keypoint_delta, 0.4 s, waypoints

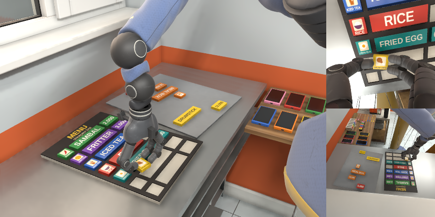R -66 609 748, -3 100 6, 67 -3 74, 32, tips 0 -28 159, 15 27 160, -15 27 160. Base. Camera 661, 0 49 87, 100 0 0

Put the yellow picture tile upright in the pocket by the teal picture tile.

R493503455518501508484500496t500506498i500496498m500497499 B500500500
